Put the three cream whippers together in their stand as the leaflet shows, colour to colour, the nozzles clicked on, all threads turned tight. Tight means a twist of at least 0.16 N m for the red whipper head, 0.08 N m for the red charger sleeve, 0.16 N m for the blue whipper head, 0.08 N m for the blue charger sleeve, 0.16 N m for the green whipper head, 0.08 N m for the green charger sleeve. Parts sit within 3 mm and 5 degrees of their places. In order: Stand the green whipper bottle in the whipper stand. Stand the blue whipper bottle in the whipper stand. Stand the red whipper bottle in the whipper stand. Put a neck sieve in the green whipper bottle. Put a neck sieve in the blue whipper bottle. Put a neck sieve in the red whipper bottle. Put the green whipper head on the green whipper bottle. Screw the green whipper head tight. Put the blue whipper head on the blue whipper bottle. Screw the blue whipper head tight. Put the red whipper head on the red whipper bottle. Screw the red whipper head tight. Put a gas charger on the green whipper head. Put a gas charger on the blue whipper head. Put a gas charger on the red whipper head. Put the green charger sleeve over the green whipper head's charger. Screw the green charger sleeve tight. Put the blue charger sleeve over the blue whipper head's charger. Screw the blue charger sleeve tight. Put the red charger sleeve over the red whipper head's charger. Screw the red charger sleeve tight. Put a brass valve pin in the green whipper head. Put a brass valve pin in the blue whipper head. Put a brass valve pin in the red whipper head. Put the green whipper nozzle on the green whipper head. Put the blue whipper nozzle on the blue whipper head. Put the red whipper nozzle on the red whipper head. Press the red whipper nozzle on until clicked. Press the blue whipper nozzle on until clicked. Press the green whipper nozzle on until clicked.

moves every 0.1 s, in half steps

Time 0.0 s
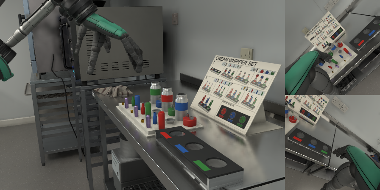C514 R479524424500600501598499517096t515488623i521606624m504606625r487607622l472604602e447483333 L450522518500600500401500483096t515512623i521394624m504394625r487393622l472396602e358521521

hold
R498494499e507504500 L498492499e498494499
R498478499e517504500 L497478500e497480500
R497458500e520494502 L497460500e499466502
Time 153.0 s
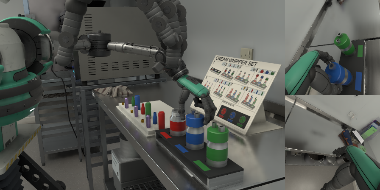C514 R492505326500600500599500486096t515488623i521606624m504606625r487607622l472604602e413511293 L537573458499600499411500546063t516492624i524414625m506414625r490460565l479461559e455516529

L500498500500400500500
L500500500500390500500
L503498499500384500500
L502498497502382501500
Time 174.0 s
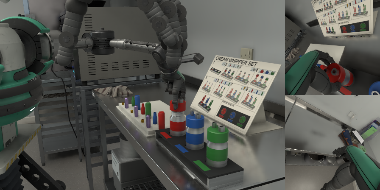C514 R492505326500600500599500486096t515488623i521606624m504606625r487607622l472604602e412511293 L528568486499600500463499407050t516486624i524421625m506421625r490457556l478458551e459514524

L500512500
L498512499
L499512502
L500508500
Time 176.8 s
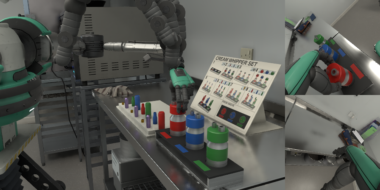C514 R492505326500600500599500486096t515488623i521606624m504606625r487607622l472604602e412511293 L528571486500600500489500599050t516487624i524422625m507421625r490457556l478458551e449518534

L498512499501608503500e582508418
L498512499501588503500
L497512501501556503500
L499512502501526503500
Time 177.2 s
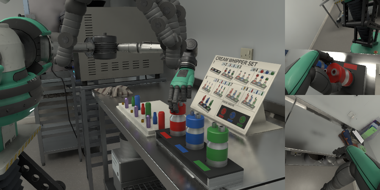C514 R492506326500600500599500486096t515488623i521606624m504606625r487607622l472604602e413512293 L528571486500600500547500588050t516487624i524422625m507422625r490457556l478458551e462518520

hold
L499512502500502500500
hold
hold
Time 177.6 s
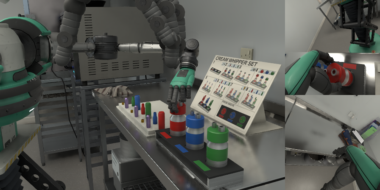C514 R492505326500600500599500486096t515488623i521606624m504606625r487607622l472604602e413511293 L528571486500600500550500587050t516487624i524422625m507422625r490457556l478458551e463518520

L500508500t501480497i498510499m500509498
L499506502t500495500i500502500m500502500
Lt500501500i500499500m500499500
L499506502502496501500t500501500i500499500m500499500
L499502502501478503500t500501500i500498500m500498500
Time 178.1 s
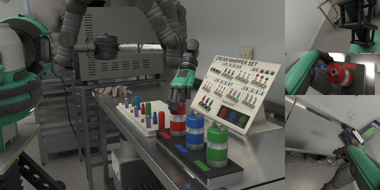C514 R492506326500600500599500486096t515488623i521606624m504606625r487607622l472604602e413512293 L528572486500600501548499588054t516489624i524420625m506420625r490457556l478458551e463518520

L499498502501454503500t500502500i500498500m500498500
L498496503502422501500t500505500i500494500m500494500r500501502l500501501e443496565
L498498503500398500500t500504500r501504503l501503503
L498498503498384499500t499502500i500497500m500497500r500501505l501502505
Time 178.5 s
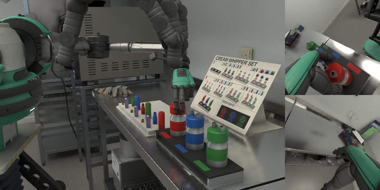C514 R492505326500600500599500486096t515488623i521606624m504606625r487607622l472604602e412511293 L528572487498600501494499600064t516493624i524414626m506414625r490459558l478460553e453518531

L497500501498384499500t499499500r500501504l500501503e412486568
L498498499498390499500r500499505l500500502
L499498497498396499500r500501505l500500502
L499498497501402498500
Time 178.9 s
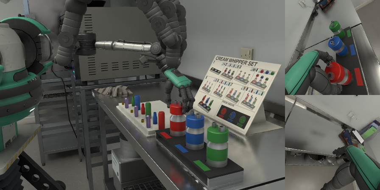C514 R492505326500600500599500486096t515488623i521606624m504606625r487607622l472604602e413512293 L527572487498600500427499569062t515492624i524414626m506414625r490460564l478461556e438515541

L499498497501408498500r500500502
L499498497500408500500r500500501l501500502
L500500500498404499500
L503500499500396500500
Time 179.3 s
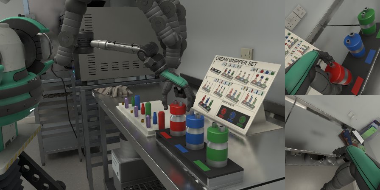C514 R492505326500600500599500486096t515488623i521606624m504606625r487607622l472604602e413511293 L527572487499600499401499511062t515492624i524414626m506414625r490460566l479461558e435514543

L503500499500390500500l500500501
L503498499500384500500l500500501
L501500498502382501500
L501500498502382501500e585500433
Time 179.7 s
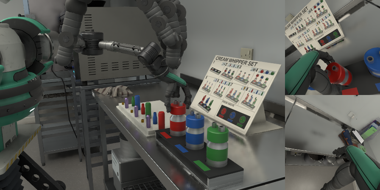C514 R492505326500600500599500486096t515488623i521606624m504606625r487607622l472604602e413511293 L527572486500600498422498438062t515492624i524414626m506414625r490460566l479461559e447515536

L501500498502396501500
L500498500503414502500
L497502501503446504500
hold
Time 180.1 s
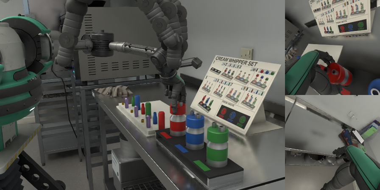C514 R492506326500600500599500486096t515488623i521606624m504606625r487607622l472604602e412511293 L528572486500600499462499407062t515492624i524414626m506414625r490460566l479461559e458516525

L499500502
L500498500500500500500
hold
hold
L501498498t500495500i500504500m500504500
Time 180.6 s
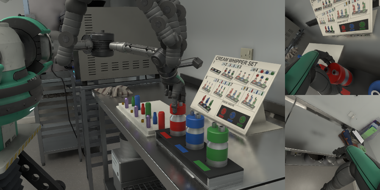C514 R492505326500600500599500486096t515488623i521606624m504606625r487607622l472604602e412511293 L528571486500600499463499407062t515492624i524414626m506414625r490460566l479461559e459516525

L501498498502500501500i500505500m500505500e505490496
Lt500495500m500505500
L500500500502504501500t500496500i500505500m500505500
L500500500500522500500t500501500i499500500m500501500
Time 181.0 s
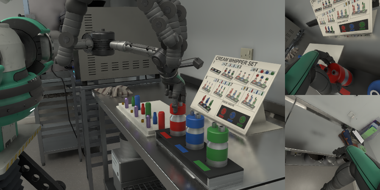C514 R492505326500600500599500486096t515488623i521606624m504606625r487607622l472604602e413512293 L528571486500600500462500408054t515488624i524419626m506419625r490460566l479461559e459514524

L500504500500546500500t500490499i499505499m500504499r500500499l500500499
L498508499499578502500t501478497i499510499m500509498r500500497l500500497
L497510501500602500500t502470494i499514498m500513497l501500497
L499510502500616500500r500500497e421496564
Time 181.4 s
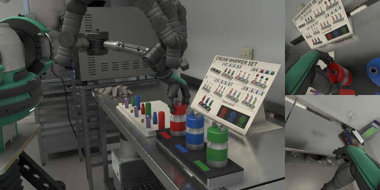C514 R492505326500600500599500486096t515488623i521606624m504606625r487607622l472604602e413511293 L528572486499600500424500436051t515486624i524420625m506420625r490460563l479461557e451514533

L499508502500618500500t502471494i499516498m500515497r500500497l501499498e420496556
L499508502499614502500l500500498e429496545
L499510502497610501500r500500497l500500498
L499508502497602501500i498515498r500500497l500500498
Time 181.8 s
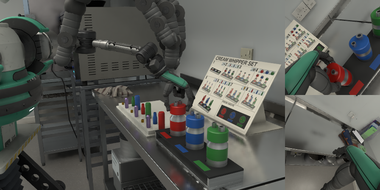C514 R492506326500600500599500486096t515488623i521606624m504606625r487607622l472604602e412511293 L527572486499600500400499509050t515486624i524421625m506420625r490460561l479461555e437513542

L499508502497596501500
L499508502500592500500r500499497l500499498
L501508503500592500500
L501508503499594502500
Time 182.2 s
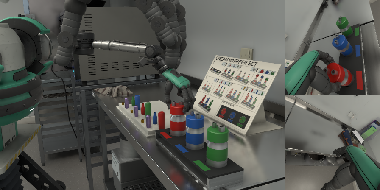C514 R492505326500600500599500486096t515488623i521606624m504606625r487607622l472604602e412511293 L527572486500600501426499567050t515486624i524421625m506420625r490459557l479460552e437515542

L501510503499600502500r499499499l500499499
L502510501499610502500e569516454
L502508501499616502500e583514437
L502508501499618502500t501470493r500498499e592508421
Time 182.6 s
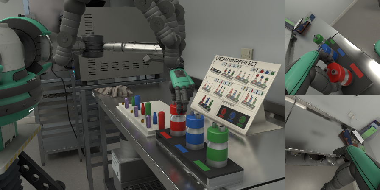C514 R491505326500600500599500486096t515488623i521606624m504606625r487607622l472604602e412511293 L528572487500600501489499599050t516486624i524421625m506421625r490458556l478459551e449518534

L500508500499606502500e584506419
L500508500501588503500e568502423
L500508500501556503500
L500508500501526503500
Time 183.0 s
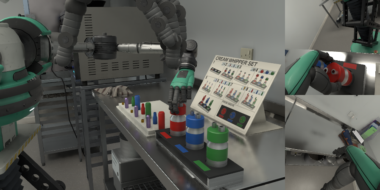C514 R492506326500600500599500486096t515488623i521606624m504606625r487607622l472604602e412511293 L528572487500600500547500588050t516485624i524420625m506420625r490457556l478459551e462518520

hold
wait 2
L500506500t500481497i499510499m500510498
L500504500t500495500i500502500m500502500
Lt500501500i500499500m500499500
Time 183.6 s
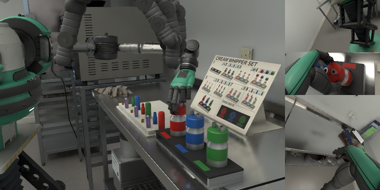C514 R492505326500600500599500486096t515488623i521606624m504606625r487607622l472604602e412511293 L528572487500600500550500587051t516486624i524420625m506420625r490457556l478459551e463518519

L500504500502496501500t500501500i500499500m500499500
L500500500501478503500t500501500i500498500m500498500
L500494500501454503500t500502500i500498500m500498500
L499492502501422503500t500506500i499495500m500495500r500501502l500501502e443496565
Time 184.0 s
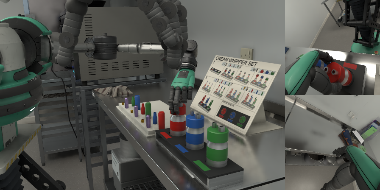C514 R492506326500600500599500486096t515488623i521606624m504606625r487607622l472604602e412511293 L528572487499600501537499593056t516488624i524418625m506418625r490457556l478459551e460519523

L497496501500398500500t500505500m500496500r500503503l500501504e420492581
L496498503500384500500t499503500i500498500m500498500r500501505l500501503
L496498500498384499500t499500500r500501503l501501505
L498498499498392499500i500501500r500499505l501501504
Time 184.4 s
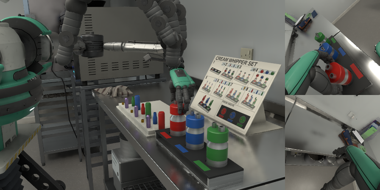C514 R492505326500600500599500486096t515488623i521606624m504606625r487607622l472604602e412511293 L528572487498600501464498593064t515493625i524414625m506414625r490459560l478460555e445517537

L499498497499400497500t500499500r500501505l501501504e444478535
L501498498499404497500
L499500497498408499500r500501503
L498500499500408500500
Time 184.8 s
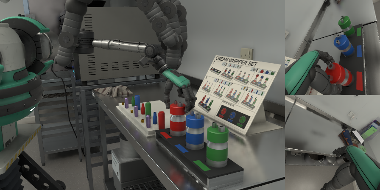C514 R492506326500600500599500486096t515488623i521606624m504606625r487607622l472604602e412511293 L527572486499600499414499551063t515492624i524415625m506414625r490460565l479461559e435513543

L500500500500404500500
L501498498500398500500e526508487
L501500498500390500500
L503500499502384501500
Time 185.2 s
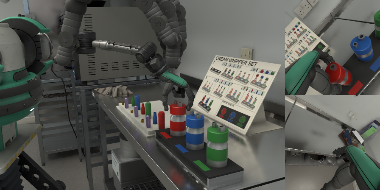C514 R492505326500600500599500486096t515488623i521606624m504606625r487607622l472604602e412511293 L527572486499600498401499485062t515492624i524415625m506414625r490460566l479461559e439514541

L503500499502382501500
L503500499502382501500e584494435
L500500500502394501500
L500498500502412501500
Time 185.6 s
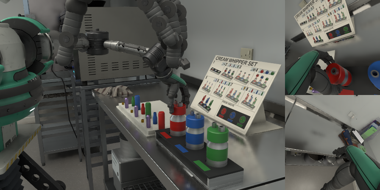C514 R492505326500600500599500486096t515488623i521606624m504606625r487607622l472604602e413511293 L528572486501600498440499420062t515492624i524415625m506414625r490460566l479461559e454514530

L497500501501444503500e539502458
L498500499501474503500
hold
hold
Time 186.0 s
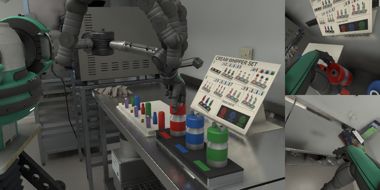C514 R492506326500600500599500486096t515488623i521606624m504606625r487607622l472604602e412511293 L528572486500600499463499407062t515492624i524415625m506414625r490460566l479461559e459514525

L499500502
Lt500496500i500504500m500504500
L500498500502500501500t500495500i500505500m500505500
L500498500i500505500m500505500
L500498500502500501500t500496500i500505500m500505500
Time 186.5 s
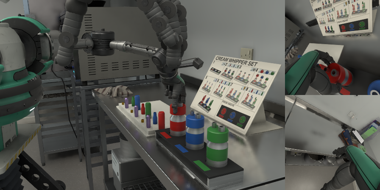C514 R492506326500600500599500486096t515488623i521606624m504606625r487607622l472604602e412511293 L528571486500600500462500407055t515488625i524418625m506418625r490460566l479461559e459514524

L500500500502506501500t500499500i500501500m500501500
L500504500500526500500t501488499i499505500m500505499r500500498l500500499
L499506502500554500500t501477497i499510499m500509498r500500497l500500497
L499510502500584500500t502470494i499514498m500513497l501500497
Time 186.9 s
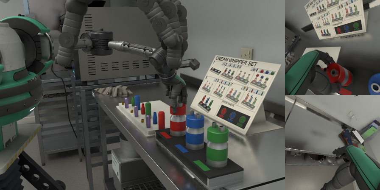C514 R492506326500600500599500486096t515488623i521606624m504606625r487607622l472604602e412511293 L528572486499600500447500415052t515487624i523420626m506420625r490460565l479461558e456514527

L499510502500606500500t501472494r500500497e427494565
L499510502500616500500t502470493i499516497m500515496r500500497l501499498e418496564
L499510502500618500500l501499498e421498555
L499510502500612500500r500500497l500500498e434504541
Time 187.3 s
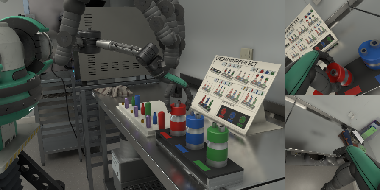C514 R491505326500600500599500486096t515488623i521606624m504606625r487607622l472604602e412511293 L527572486500600501403500475050t515486624i524420625m506421625r490460561l479460555e442513539

L499510502499606502500m500515497l500500498e449500529
L499510502499600502500r500499497l500500498
L499510502497594501500
L499510502497590501500r500499498l500499498
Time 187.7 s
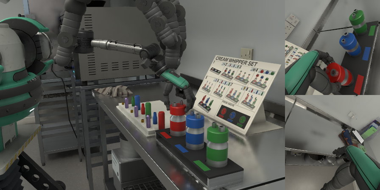C514 R492505326500600500599500486096t515488623i521606624m504606625r487607622l472604602e413512293 L527572486500600500409499542050t515486624i524420625m506421625r490459558l479460553e436513543

L501510503498590499500
L501510503500592500500r499499498
L501510503499600502500
L501510503499610502500
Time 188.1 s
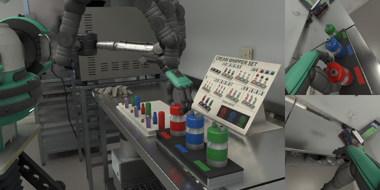C514 R491505326500600500599500486096t515488623i521606624m504606625r487607622l472604602e413512293 L528572487500600501452500588050t516486624i524420625m506421625r490458556l478459551e441516539

L501510503499616502500t501471494r500498499l500499500
L499510502499618502500
L500510500499606502500
L500510500501588503500e569498422
